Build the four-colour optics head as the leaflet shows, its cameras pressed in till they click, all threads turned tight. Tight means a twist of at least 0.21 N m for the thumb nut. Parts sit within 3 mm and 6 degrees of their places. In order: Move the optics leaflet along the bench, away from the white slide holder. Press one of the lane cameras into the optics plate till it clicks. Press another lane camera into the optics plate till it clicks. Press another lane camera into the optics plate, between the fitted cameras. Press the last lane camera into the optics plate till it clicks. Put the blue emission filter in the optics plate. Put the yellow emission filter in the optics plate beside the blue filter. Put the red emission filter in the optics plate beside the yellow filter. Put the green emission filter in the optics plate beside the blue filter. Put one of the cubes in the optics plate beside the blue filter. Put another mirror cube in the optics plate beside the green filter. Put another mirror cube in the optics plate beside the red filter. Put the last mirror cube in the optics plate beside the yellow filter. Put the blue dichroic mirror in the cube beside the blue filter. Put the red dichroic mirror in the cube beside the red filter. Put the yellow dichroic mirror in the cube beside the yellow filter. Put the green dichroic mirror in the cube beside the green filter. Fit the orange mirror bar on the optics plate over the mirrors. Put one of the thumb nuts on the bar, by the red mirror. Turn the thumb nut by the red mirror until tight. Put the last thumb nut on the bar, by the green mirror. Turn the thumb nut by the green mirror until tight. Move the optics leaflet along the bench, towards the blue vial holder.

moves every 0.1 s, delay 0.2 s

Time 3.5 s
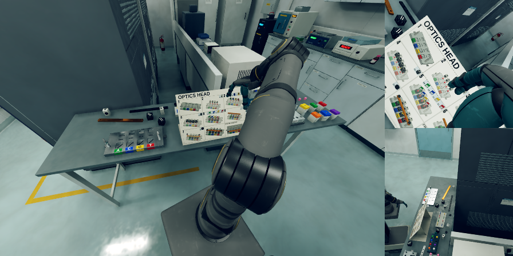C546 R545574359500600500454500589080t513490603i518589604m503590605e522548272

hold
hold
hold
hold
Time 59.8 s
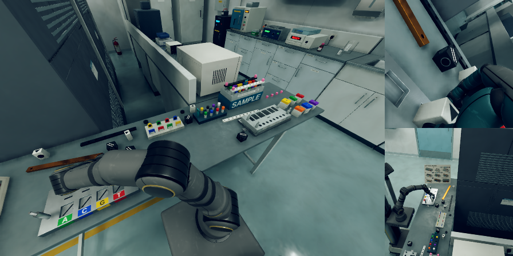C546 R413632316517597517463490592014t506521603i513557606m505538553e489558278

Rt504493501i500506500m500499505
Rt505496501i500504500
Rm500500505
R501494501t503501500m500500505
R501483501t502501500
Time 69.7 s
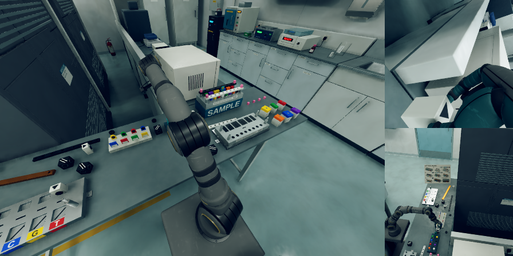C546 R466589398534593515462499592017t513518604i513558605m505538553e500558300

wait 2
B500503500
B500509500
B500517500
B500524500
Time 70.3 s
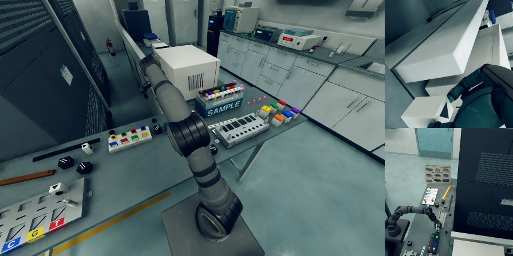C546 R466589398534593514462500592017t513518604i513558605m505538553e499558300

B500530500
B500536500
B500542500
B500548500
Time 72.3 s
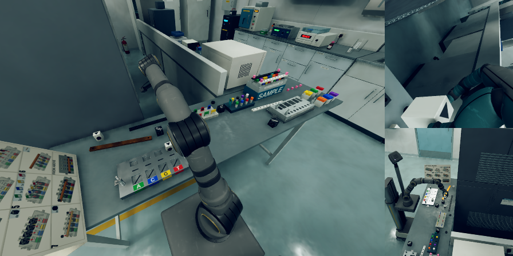C546 R466589398534593514462500592017t513518604i513558605m505538553e496558299

B500558500
B500553500
B500548500
B500542500
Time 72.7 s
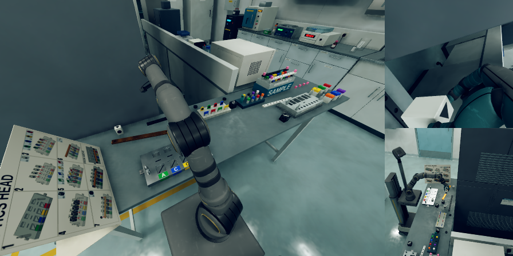C546 R466589398534593514462500592017t513518604i513558605m505538553e497558299

B500536500
B500529500
B500523500
B500516500
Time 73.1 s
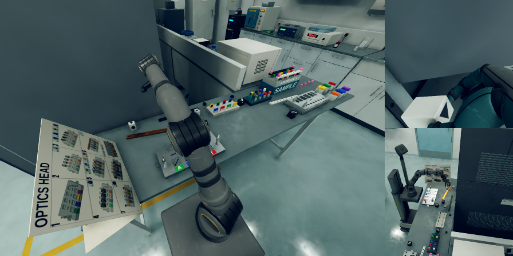C546 R466589398534593514462500592017t513518604i513558605m505538553e499558300

B500509500
hold
hold
hold
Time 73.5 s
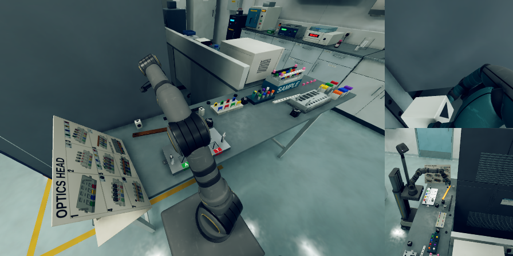C546 R466589398534593514462500592017t513518604i513558605m505538553e500558301

hold
R504500495500504500500
R508500489500508500500
R514499481500514500500
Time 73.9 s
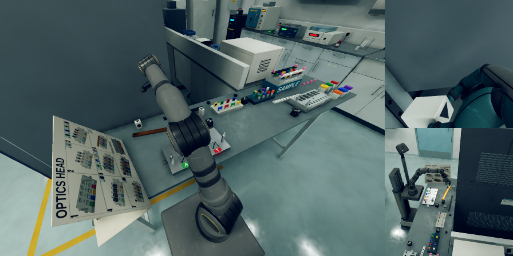C546 R466589398534593514463500593017t513518604i513558605m505538553e500558300

R518499475500518500500
R521499470500522500500
R522499468500523500500
R523500468499524500500
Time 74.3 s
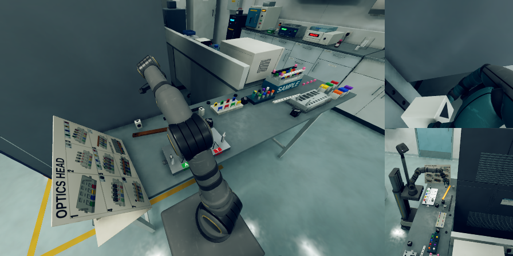C546 R471589392536593509477499597017t513518604i513558605m505538553e502555294

R522500468499524499500
R523501468499524499500
R522502468500524499500
R523506468500525500500
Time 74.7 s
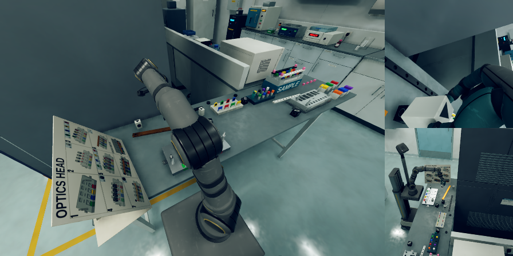C546 R479589379537593498507500600017t513518604i513558605m505538553e505552289

R522510469499525500500
R520517471499525500500
R519522474499524500500
R516528478499524499500
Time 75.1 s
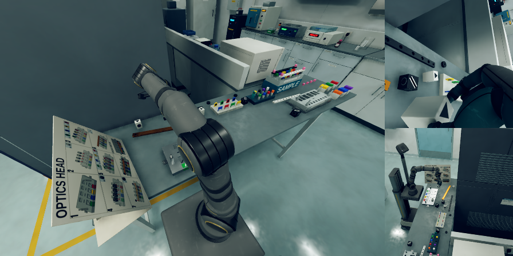C546 R485592370535593489531499595017t513518604i513558605m505538553e509550285

R514531482499524499500
R511535486499524499500
R509537489500524500500
R508538492500524500500t505531488i504471488
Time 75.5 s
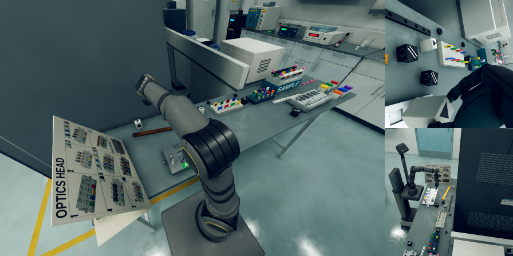C546 R491602362530593478559500581017t513518604i513558605m505538553e508551285

R506538494500524500500
R505538496499523500500
R503536498499521500500
R503532500500518500500
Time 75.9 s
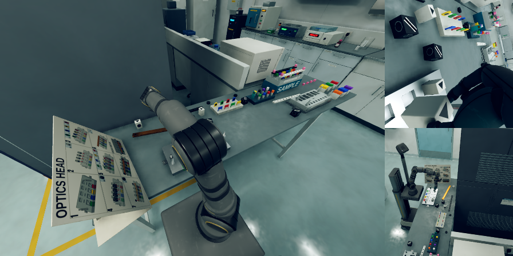C546 R493614359524593472577500564017t515519604i513558605m505538553e502553289

R502527500500513500500
R501518500500508501500t501531488
hold
hold
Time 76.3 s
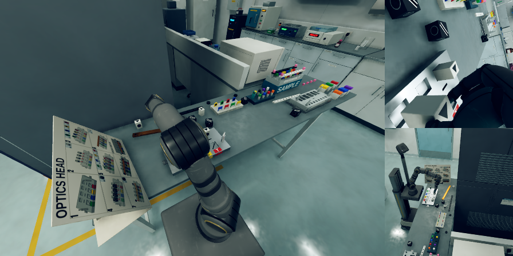C546 R493625358518593467588500547017t516519604i513558605m505538553e497557292

R501500501
hold
hold
hold
Rt500531488
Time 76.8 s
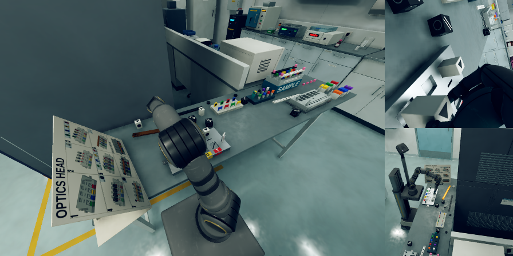C546 R493626358517593467589500546017t516519604i513558605m505538553e496557293

R500500500499496500500
R500501499497493500500
R500503499
R500503500
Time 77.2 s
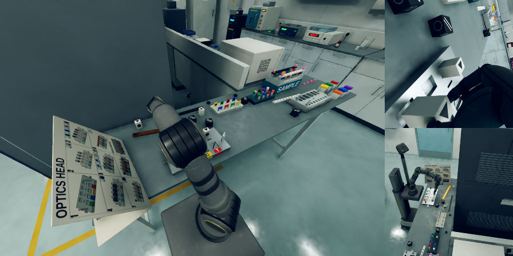C546 R493626358519592466586501550017t514519604i513559605m505538553e497557293

R500504500
R500504501
R500504500
R501504501
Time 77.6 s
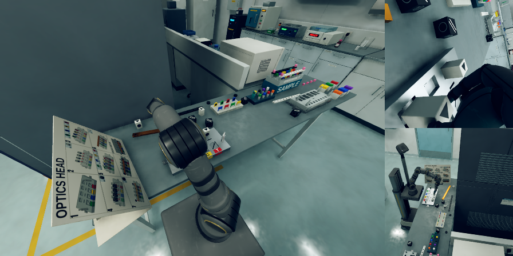C546 R493628358519592465586502552017t513519604i513559605m505538553e497557293

R501505500
R501506500
R500507500
R500508500
